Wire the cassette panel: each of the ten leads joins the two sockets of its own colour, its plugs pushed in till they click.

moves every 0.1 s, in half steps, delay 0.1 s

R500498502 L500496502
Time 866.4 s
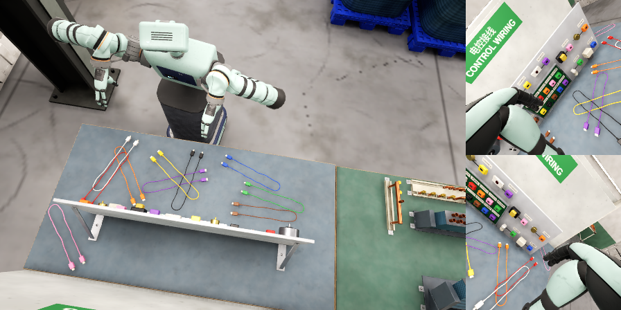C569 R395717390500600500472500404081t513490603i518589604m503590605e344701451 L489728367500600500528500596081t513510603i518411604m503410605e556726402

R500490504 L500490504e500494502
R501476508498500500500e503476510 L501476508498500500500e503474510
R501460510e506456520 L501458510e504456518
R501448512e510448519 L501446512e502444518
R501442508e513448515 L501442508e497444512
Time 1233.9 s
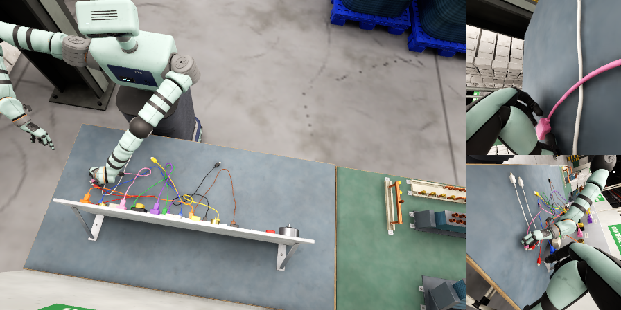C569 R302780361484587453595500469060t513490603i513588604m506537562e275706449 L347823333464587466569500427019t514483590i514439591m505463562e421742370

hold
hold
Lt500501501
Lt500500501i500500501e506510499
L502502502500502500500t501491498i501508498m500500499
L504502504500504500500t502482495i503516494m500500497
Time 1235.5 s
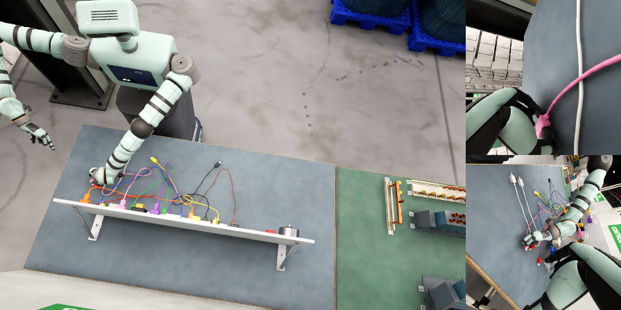C569 R302780361484587453595500469060t513490603i513588604m506537562e275706449 L346823333463587466568500426006t514474589i515447589m505463554e421744370

hold
hold
hold
hold
hold
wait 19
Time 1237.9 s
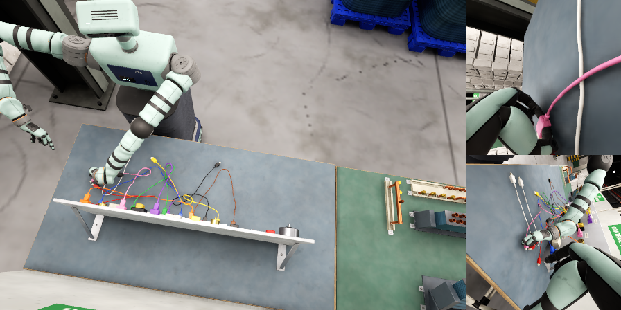C569 R302780361484587453595500469060t513490603i513588604m506537562e275706449 L346823333463587467568500426006t514474590i515447590m505462552e421744370

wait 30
Li504519488
hold
hold
hold
hold
hold
hold
hold
L504494502
L506482501
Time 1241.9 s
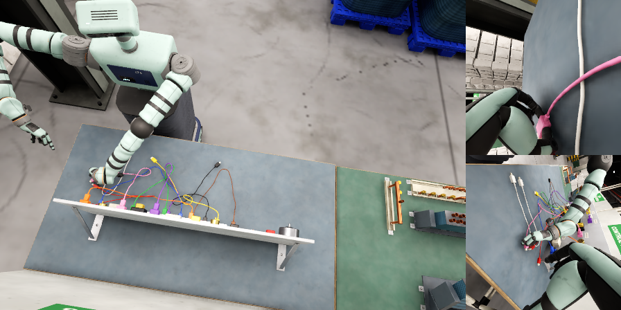C569 R302780361484587453595500469060t513490603i513588604m506537562e275706449 L346823333463587467568500426006t514474590i515447590m505462552e421744370

L513460507500498500500t503482490i503517488e526446470
R506494503 L525440514498494500500t502486493i502514491e548422456
R518492500498500500500 L546424524500492500500t502487494i502513492e570406452
R534490495496500500500 L567416532500490502500t502485493i501515491
R559492485492498503500e499494468 L578414540500488502500t502483491i498516489
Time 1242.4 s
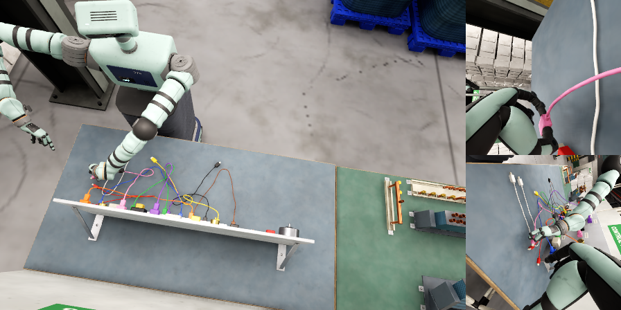C569 R303780360485586452595500469060t513490603i513588604m506537562e275706449 L352812335465587464571499429006t514473590i520448591m505462552e432727361

R579490479490498505500e500492456 L580416539502486500500t503481489i502518487
R581492481490500503500e504490450 L573434530502488500500t503480488
R575492482492500503500e506490447 L562452521502490500500t503478487i504520486
R571492482492498503500e504500450 L557460515502492500500
R575492482492498501500e500518452 L567464510502492498500
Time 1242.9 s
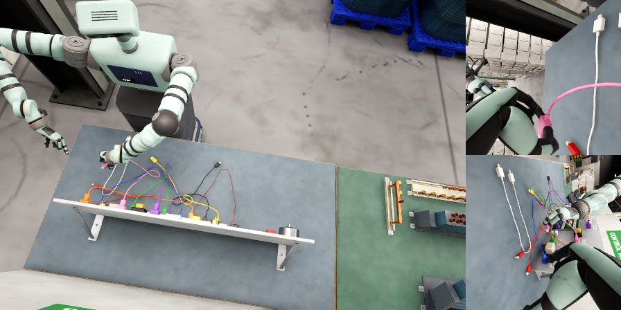C569 R322778355482582446595501470060t513490603i513588604m506537562e276703438 L371793344469586460579500438006t515474590i515447591m505462552e455705357

R583492479490498503500e497542446 L583468505502490498500
R590492474488498503500e497568438 L594474500502488500500
R602488469486500503500 L608472497500486500500
R608486469484500503500e517598414 L618472494500486500500
R612486468484498503500e532610409 L622474494502486500500
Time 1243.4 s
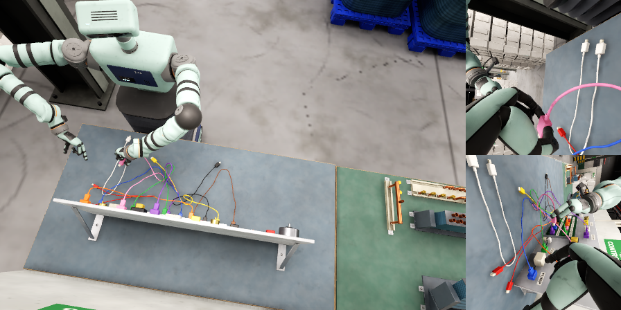C569 R345777348481577439596501472060t513490603i513588604m506537562e277716422 L394785344473586457585500447006t515473591i515447591m505462552e477696361

R606488469484498503500e548604410 L616474494502484498500
R584490477488498503500e551622437 L594478496500488498500
R541494490e536616479 L574484498502490498500
Re516560501 L566484498502490498500
R498498502 L548486500
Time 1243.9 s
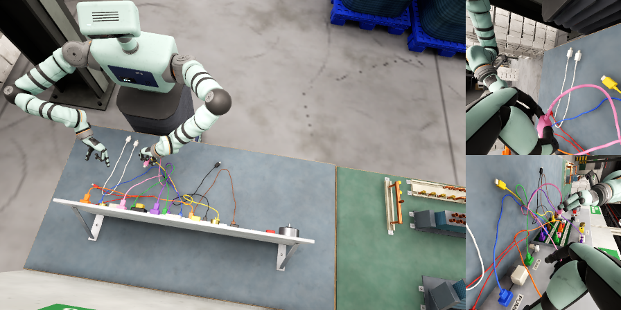C569 R369774341480570431596500473060t513490603i513588604m506537562e287747404 L422779343478586455591500458006t515473591i515447591m505462552e500690373

R500498502498500500500 L522492500500498500500
L506498499t502480489i504519487
Lt501484492i503516490
Lt500489494i502512493m500499499
Lt500490495i502511494
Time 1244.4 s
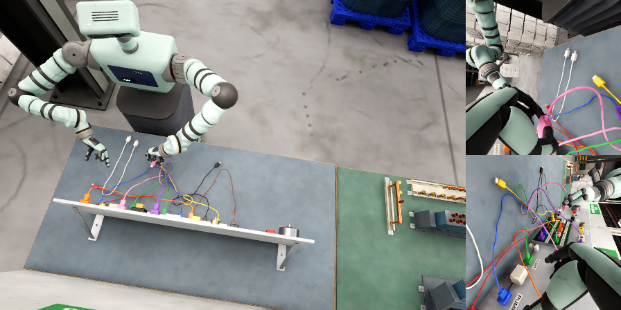C569 R369775341480569431596500473060t513490603i513588604m506537562e288749404 L429778342480586454592500460006t515474591i515447591m505462552e504689377

L500496504t500490496
R498498504 L498496504m500500501
L498496502
R498498502
hold
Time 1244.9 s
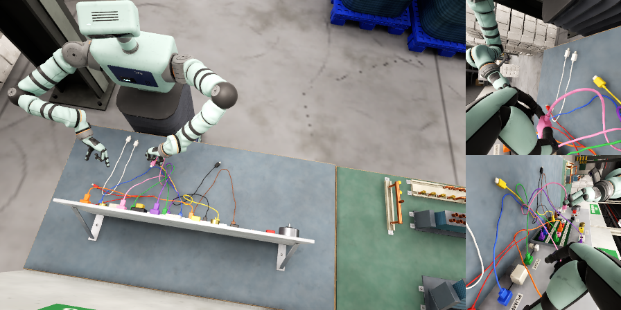C569 R368775341480569430596500473060t513490603i513588604m506537562e288749405 L428778342480587454592500460007t514474591i515448591m505462553e504688377

hold
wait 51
L514498497500498500500
L531500491500496500500
L559500483500492500500
L582502475500488498500
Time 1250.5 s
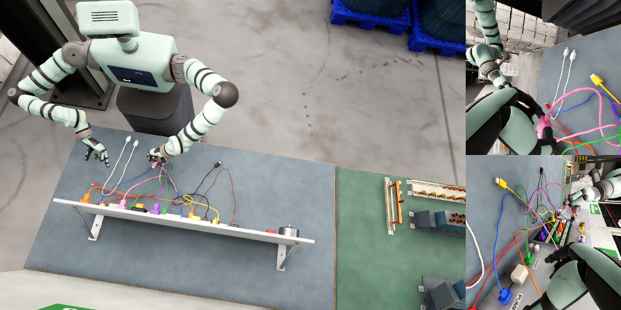C569 R368775341480569430596500473060t513490603i513588604m506537562e287749405 L432778341480587454592501462007t514474591i515448591m505462553e506689379

L595504466500486498500t502489495i502512493
L595506456500484500500t502487494i502514492e549530530
L577514439500484500500t502484492i503516490e535542509
L553520421500484498500t502482491i502517489e513548483
L528526405500484498500t503480489i501518487e488548459
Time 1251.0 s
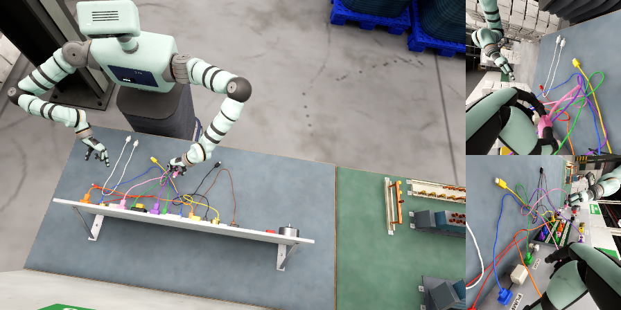C569 R369774341480569430596500473060t513490603i513588604m506537562e287749405 L457781327487587452597501475007t514474591i517448591m505462553e518697385

L509528397498486498500t503478487i504520485e469546444
L498524406498488498500
L493516420498490500500
L493506438
L492502455498498500500
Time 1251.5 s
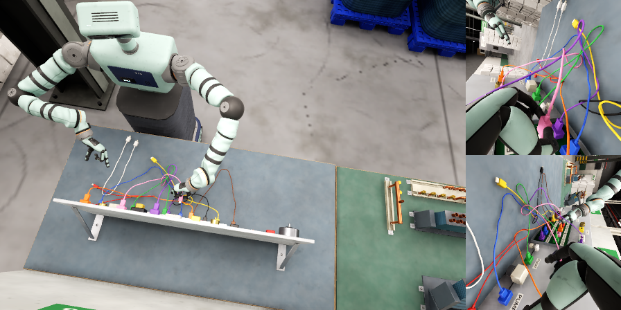C569 R368775341480569431596500473060t513490603i513588604m506537562e287749405 L460788304493587451599500486007t515474591i515448591m505462553e510706373

L492498473
L495496484t502479488i504519487
Lt501483491i503515490m500500499
L498498500t501488494i502512493
Lt500489495i502510494
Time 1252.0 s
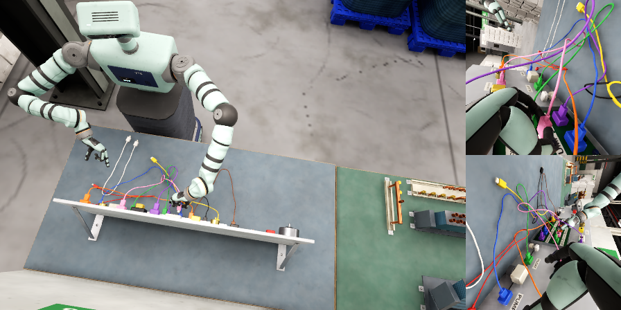C569 R368775341480569430596500473060t513490603i513588604m506537562e287749405 L459789296494587451599500486007t515474591i515448591m505462553e506709369

hold
hold
hold
R500498504
R507498507500494500500
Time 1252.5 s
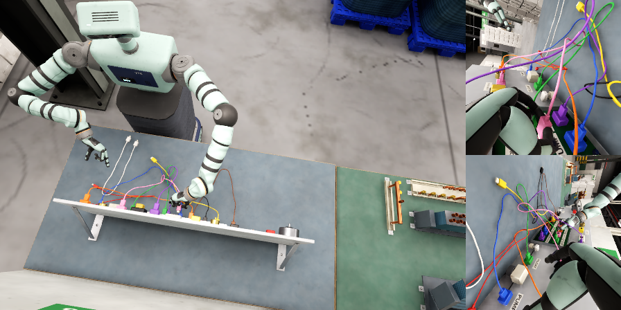C569 R368775341480569430596500473060t513490603i513588604m506537562e287749405 L459789296494587451599500487007t514474591i515448591m505462552e506709369

R521500512500486500500
R540502521502474498500
R557502531501462494500
R572498540499454490500
R585490551497446484500
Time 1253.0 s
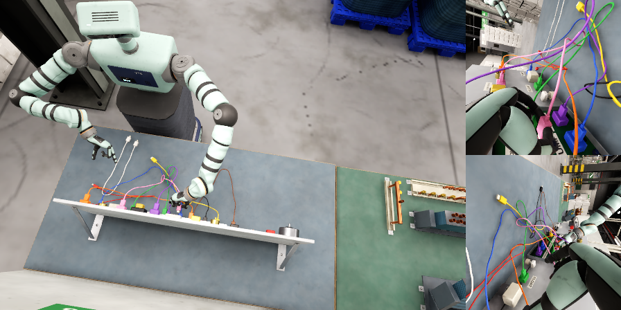C569 R377776345495570429600498491060t513490603i513588604m506537562e289750404 L459789296494587451599500487007t514474591i515448591m505462552e506709369

R594478562492440475500
R598462568489440465500
R598444570484444455500
R590424565481452443500
R575408554480466435500
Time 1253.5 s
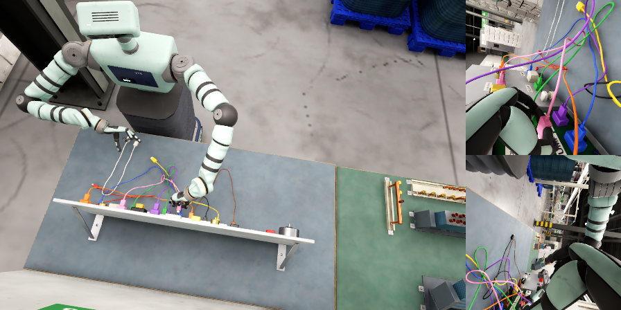C569 R407765364556553436583471548060t513490603i513588604m506537562e295756399 L459789296494587451599500487007t514474591i515448591m505462552e506709369

R559398535480484431500
R541398513484504431500e533520481
R523408486489522437500e532514479
R507430461496540448500e537524483
R491460445503554464500e537532487
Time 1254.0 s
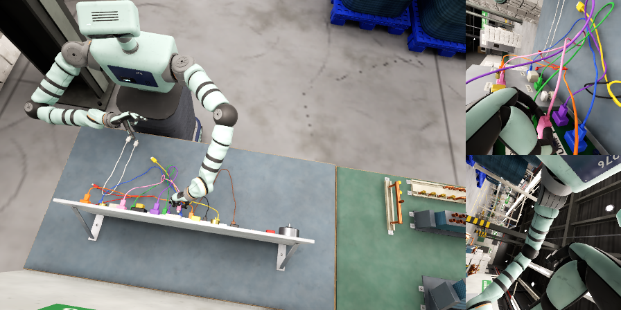C569 R419739366572503430556438555060t513490603i513588604m506537562e303761394 L459789296494587451599500487007t514474591i515448591m505462552e506709369

R482494433511562483500e537528489
R478528434516564503500e535524489
R477554444522562522500e535522491
R478574460525556538500 L498496502
R480584478524546548500
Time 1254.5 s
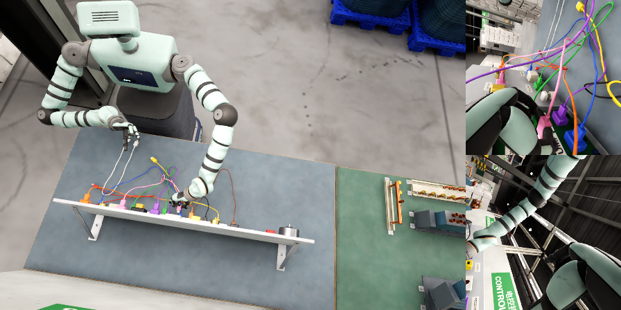C569 R414743349529509405572432515060t513490603i513588604m506537562e311766392 L459789296494587451599500487007t514474591i515448591m505462552e506709369

R481582492523536554500e528514494
R482576504523524556500e528514496
R485566511521516554500e522510494
R487552515516510547500e520508494
R489538517513504539500e516504495
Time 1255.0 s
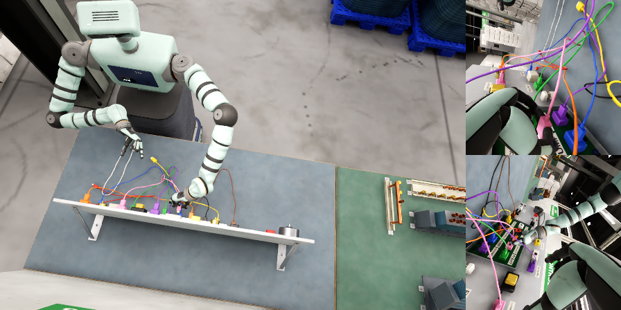C569 R408766346489531406595476480060t513490603i513588604m506537562e318769390 L459789296493587451599500487007t514474591i515448591m505462552e506709369

R491526513511502529500e510502497
R495514508505500516500e506502497
R497504506503500506500
hold
hold
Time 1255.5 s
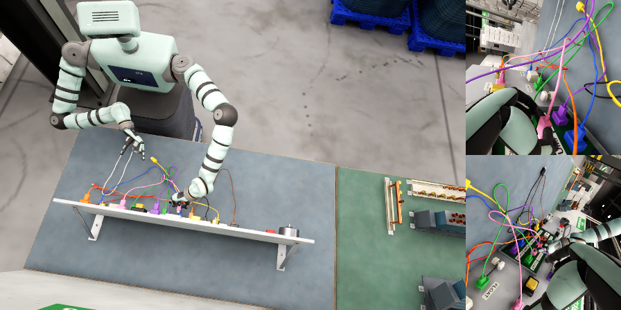C569 R406773349479534408598500478060t513490603i513588604m506537562e321771390 L459789296493587451599500487007t514474591i515448591m505462552e506709369

hold
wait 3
R498496500
hold
R498498502
hold
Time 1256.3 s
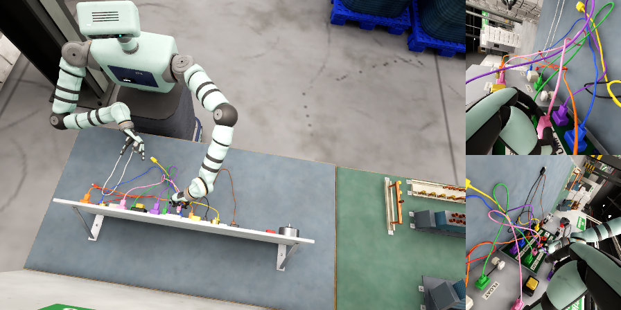C569 R406773349479535408598500478060t513490603i513588604m506537562e321771389 L459789296493587451599500487007t514474591i515448591m505462552e506709369

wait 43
R500496500
R509498493
R523502482
R545508464
R566512446
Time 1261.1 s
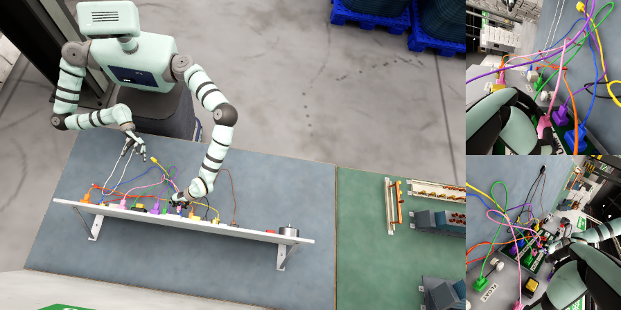C569 R408773346479535408598500478060t513490603i513588604m506537562e323770388 L459789296494587451599500487007t514474591i515448591m505462552e506709369

R579514435e571476466
R586516428e579470467
R588516426e584470473
R584516429e586468477
R570518432
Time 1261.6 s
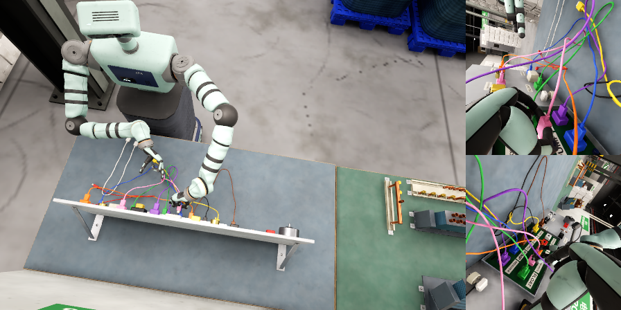C569 R430778328478534409597500477060t513490603i513588604m506537562e344765381 L459789295494587451599500487007t514474591i515448591m505462552e506709369

R557518435
R537516445
R522516454
R511510467
R504504482
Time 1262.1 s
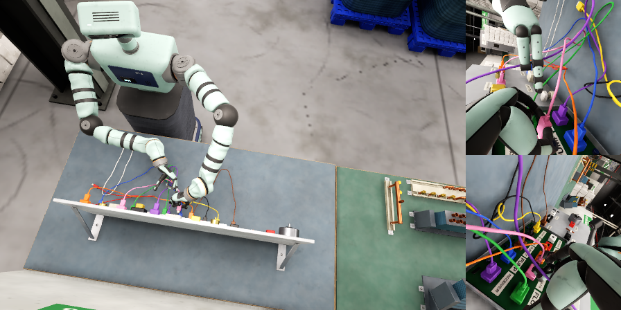C569 R445784311479534409597500477060t513490603i513588604m506537562e362759379 L459789295494587451599500487007t514474591i515448591m505462552e506709369

R501500494 Lt499490495m500501501
R500498500
R498496502498500500500
hold
hold
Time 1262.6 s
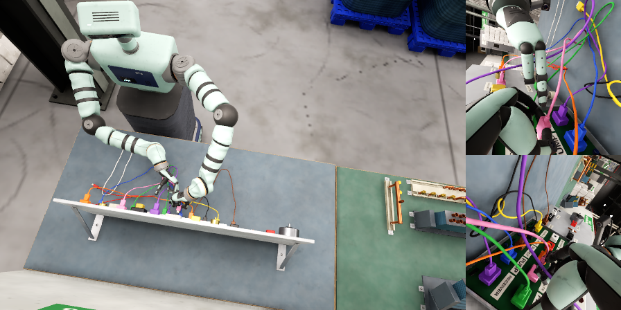C569 R446785308479534408597500478060t513490603i513588604m506537562e364758379 L459789296493587451599500487006t512474591i515448591m505462553e506709369

hold
hold
hold
L498496496500498500500t502490496
L495498488
L495500486500498500500
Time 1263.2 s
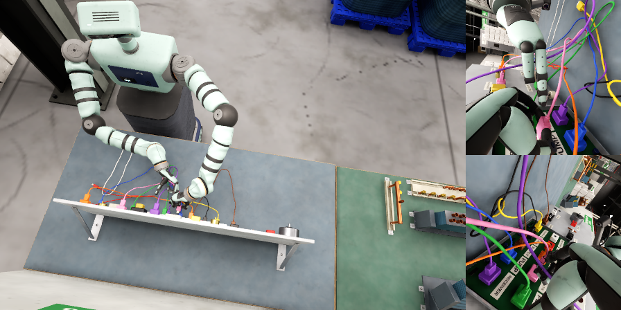C569 R446785308479534408597500478060t513490603i513588604m506537562e364758379 L459789295494587451599500487006t512474590i515448591m505463553e505709369

L495498486
L495496488498498500500
L497496490
L497494494
L498492496500500500500t501488495i502512493
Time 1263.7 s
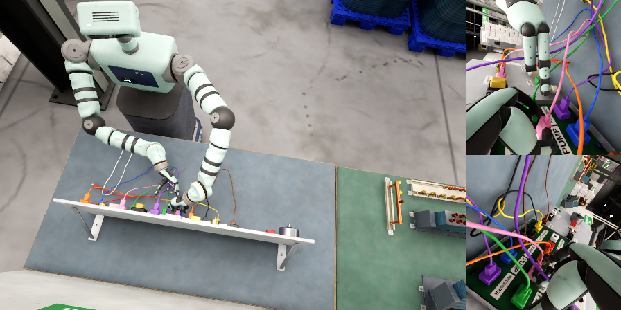C569 R446785308479534408597500478060t513490603i513588604m506537562e364758379 L458789291494587450599500489006t513474591i515448591m505463553e503711366

Lt502486494i503513492
Lt502484492i504515490
L498496500t502482491i504517489
Lt502480489i504518487
Lt502478487i504520485
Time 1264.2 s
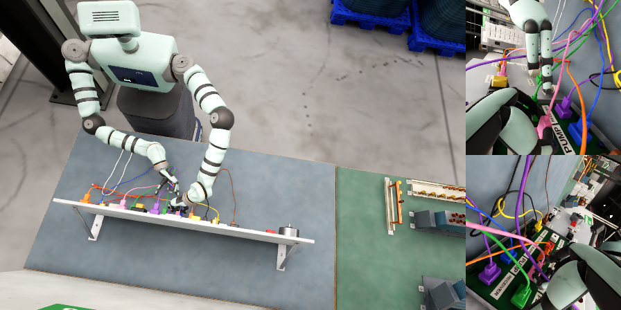C569 R446785308479534408597500478060t513490603i513588604m506537562e364758379 L458789290494587450599500489006t514474591i515448591m505463553e502711366

hold
hold
hold
hold
hold
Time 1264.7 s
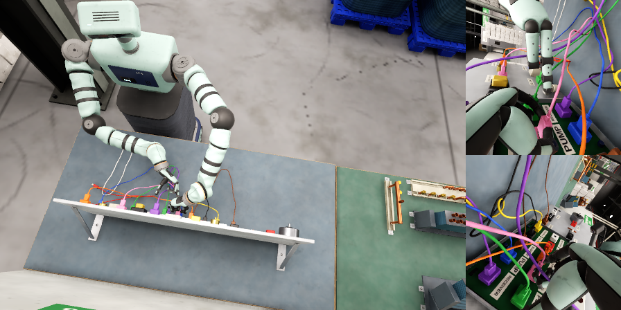C569 R446785308479534408597500478060t513490603i513588604m506537562e364758379 L459789290494587450599500489006t514474591i516448591m505463553e502711366

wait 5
R497500490e507480493
R498502478e515466491
R498502472e521466492
R500500472e524470496
R500500478e522478498 L496498502500502498500
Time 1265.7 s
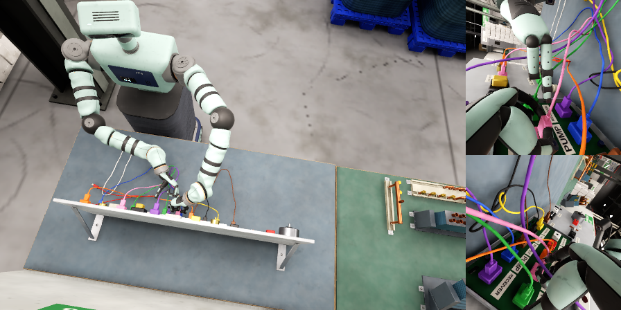C569 R446786303479534408597500478060t513490603i513588604m506537562e368751377 L459789290494587450599500489006t514474591i516448591m505463553e502711366

R499500484e518484500 L496498502500502496500
R497498490e514486501 L496496500
R495496492e512488501 L496496498
R495496490
R493496489 L496496496
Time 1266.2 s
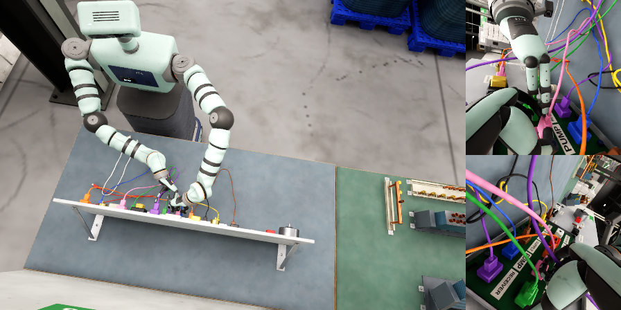C569 R446787299479534408598500478060t513490603i513588604m506537562e370748377 L459789290495587450599499488006t514474591i516448591m505463553e502711366

R489496487 L496496496
R487498483i499501499 L496496496
R486498481 L496498496
R487498483
R489496487
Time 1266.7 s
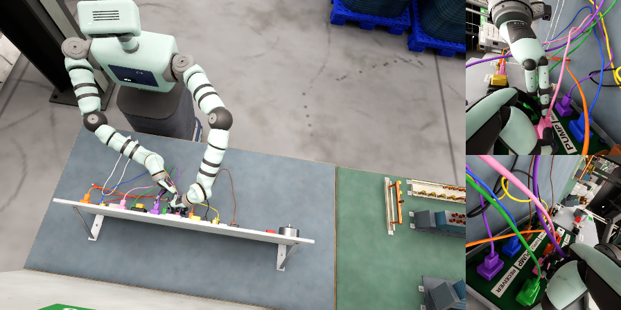C569 R445787296481534408598500480061t513490603i514590604m506537562e370747377 L458789289495587450599499488006t514474591i516448591m505463553e501711365

Ri498499500
hold
R491498487500506500500i497498500 Lt503477486i503519486
hold
R489498489i496498500
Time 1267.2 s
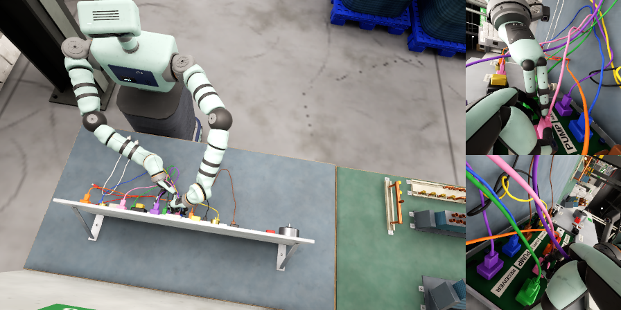C569 R445787296483534408598500481061t513490603i515590604m506537562e370747376 L458789289495587450599499488006t513474591i516448591m505463553e500712365

L498496500
Lt504479487i504518487
Ri496497500 Lt503482490i503516490
Lt504480488i504517488
Ri495497500 Lt504478487i504519487
Lt505477486i505520486
Ri495496500
Lt504477486
hold
hold
Ri495496500
Ri495495500
Ri495495500
Ri495496500
R489496487
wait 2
Ri496497499
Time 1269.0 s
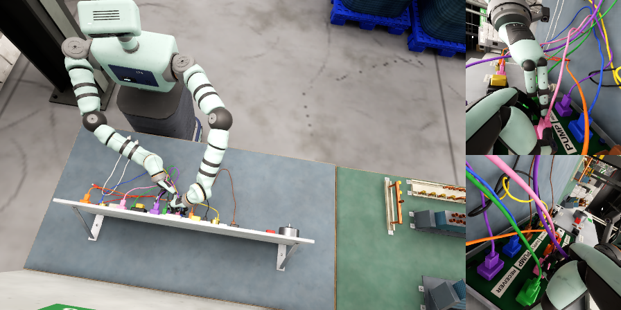C569 R445787296483534408598500481061t513490603i513589604m506537562e370747376 L458789289495587450599499488006t513474591i515448591m505463553e500711365

Ri496498499
Ri496498499
Ri496498499
Ri496499499
hold
Ri495499499
hold
Ri495500499
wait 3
Ri496500498
Ri496500498
Ri496500498
Ri496500498
Ri496501498
hold
hold
Ri496501498
hold
R493496491 Lt503482490i503515491
R497492508i496501498 Lt501493497i501506497
R501488530i496501498 L498496502t500501500i499500500
R498480552 Lt499502500i499499500
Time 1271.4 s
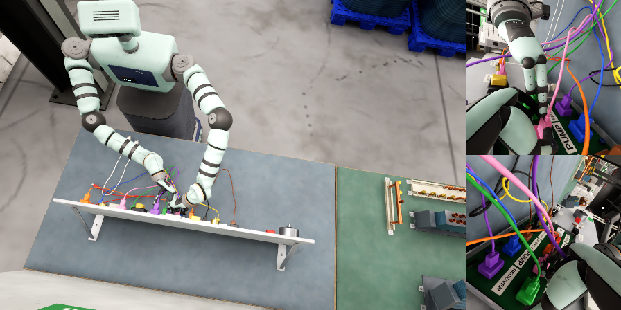C569 R445786298481534408598500480061t513490603i510589603m506537562e369747376 L458789289495587450599499488006t514474591i515448591m505463553e501711365

R491470565i502501500e461498489 L498496504t499503500i500498500
R478456566502502500500i503500500 L499494512t499503500i500497500
R461442562506502497500i503501500 L502490522i500497500
R444428549510502497500i502501500 L503480534t500507500i499493500m500501504
R431416538512502497500m499500501e423454487 L506468544t500505499m500501506
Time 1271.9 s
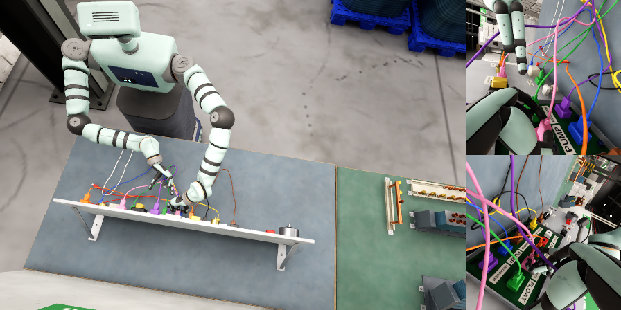C569 R437774314480539410598500478060t513490603i512587604m506537562e352744372 L459787293495587450599499488014t513479591i515443591m505463554e504708368

R423410533514504497500e419446493 L515454555t501504499m500501506
R418410531514504497500e420442499 L524444564m500500505e544458550
R415424533514502497500m500499500 L532440574i500499500m500500504e558468565
R411444534514502497500 L541444583e565480577
R403470534514502497500m501499499 L546464588e567500583
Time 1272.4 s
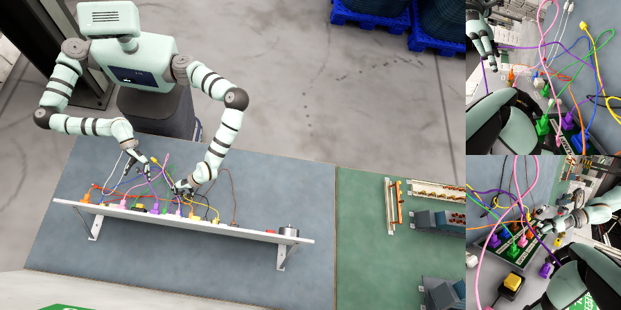C569 R417755322480550416597500476061t513490603i513589604m505537564e333732372 L465775308495586450599499488019t514483590i514439591m505464561e515699380

R395494539514502497500 L546488588e565522583
R389510542514502497500 L543508585e557532577
R387518542514502495500m500499498 L541520577e544530569
R383522544514502495500m500498497 L529518560e526520548
R382522546512502495500 L515510539
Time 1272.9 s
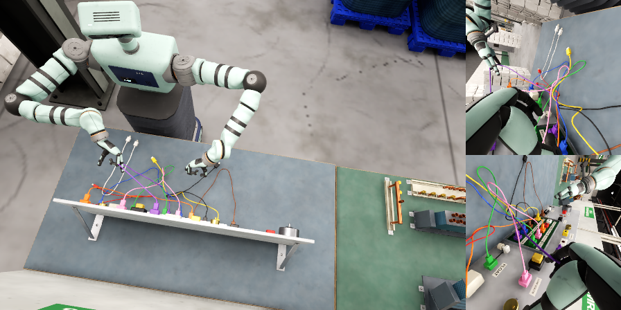C569 R385758332479562424597501474061t513490603i513590603m505537563e300727388 L478777331495586450599499488019t514483590i514439591m505464562e533704407

R383524542514502495500m500499499 L506504520
R385526538516502495500i500493503
R385524540514502495500i500495502m500501501 L498496502
R391526537514502495500i500499500
R393528537514502497500
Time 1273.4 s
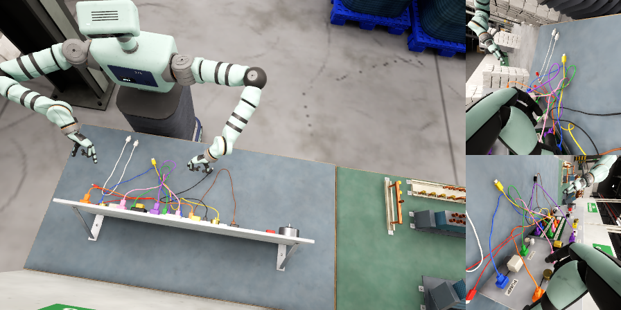C569 R354766343481572433596499472060t513490603i513588604m505537562e278722416 L479777334495587450599499488019t514483590i514439591m505464562e533705408

R391528537514502497500
R391526537516502497500
R389526538516502497500
R391528537514502495500
R393526537514502495500
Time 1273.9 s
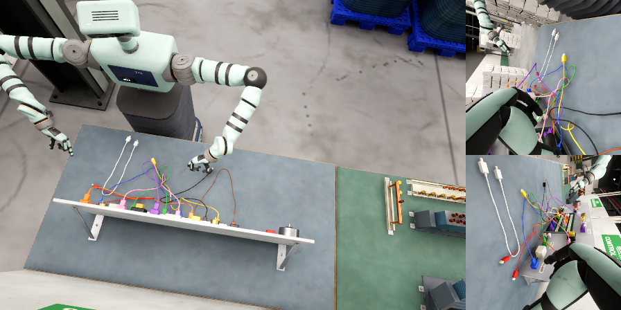C569 R326773352483580443596500471059t513490603i513586605m505537563e274712438 L479777333495587450599499488019t514483590i514439591m505464562e533705408

R399524535514502497500
R412520532512500497500
R438512523508500497500
R463506515504500500500
R483502508
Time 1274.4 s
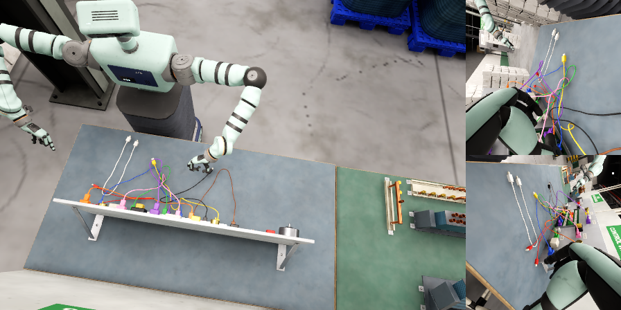C569 R303780360485586452595500469059t513490603i513586605m505537563e275707450 L479777333495587450599499488019t514483590i514439591m505464562e533705408

hold
R500498502
hold
hold
hold
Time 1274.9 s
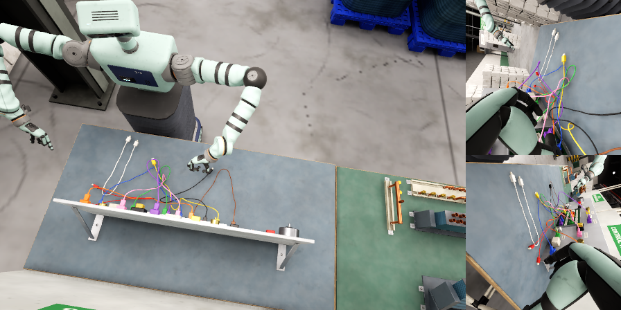C569 R302780360485586452595500469059t513490603i513586605m505537563e275707450 L479777333495587450599499488019t514483590i514439591m505464562e533705408

hold
hold
hold
hold
hold
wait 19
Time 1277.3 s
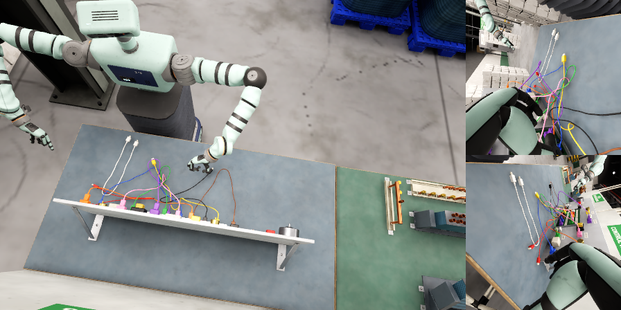C569 R302780360485586452595500469060t513490603i513588604m505537563e275707450 L479777333495587450599499488019t514483590i514439591m505464562e533705408

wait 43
L498496500500498500500
L492494495500492504500
L483492485501484512500
L474490476504474520500
L467490467506462528500
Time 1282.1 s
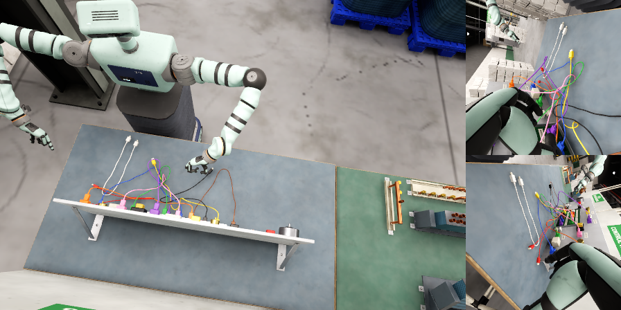C569 R302780361485586452595500469060t513490603i513588604m505537563e275707450 L475776330494587451600507500019t514483590i514439591m505464562e532705405

L466490457509450531500
L470494452511440535500
L476500450515430537500
L486512451521422538500e480504458
L500528458527414536500e478514454
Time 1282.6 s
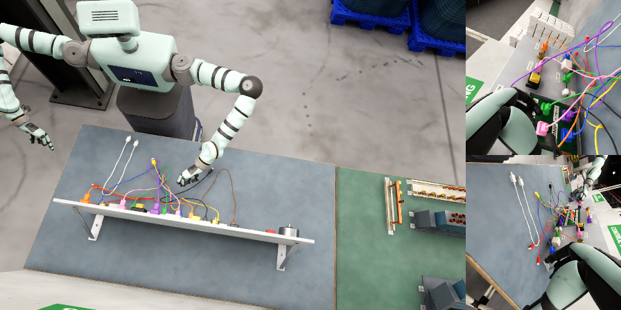C569 R302780360485586452595500469060t513490603i513588604m505537563e275707450 L468777318492590458580531552019t514483590i514439591m505464562e529705398

L514548471533406529500e476516452
L527562490534402519500e474518452
L541574511535404509500e472522452
L549576530534408499500e472524454
L550570550533414489500e470526454
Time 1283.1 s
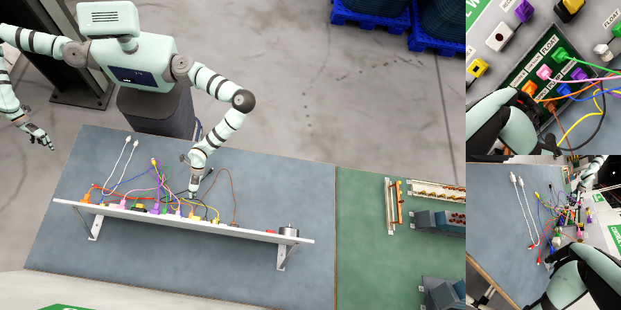C569 R302780360485586452595500469060t513490603i513588604m505537563e275707450 L476796316501599487493513599019t514483590i514439591m505464562e521711383

L548562566533422481500e468532459
L543550575530432473500e469532461
L535536577528444470500e473530466
L528526574526458470500e476532472
L520514567522468470500e474524474
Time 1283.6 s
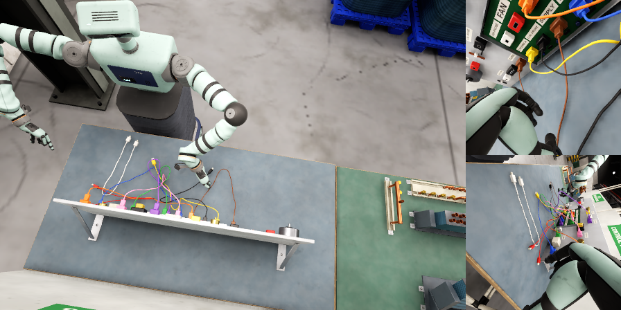C569 R302780361485586452595500469060t513490603i513588604m505537563e275707450 L487808334520596517442498581019t514483590i514439591m505464562e516717375

L515506557518476472500e474522476
L512502545516484479500e483520483
L507498532513490485500e491516491
L504498518507496491500
L503498508504498496500
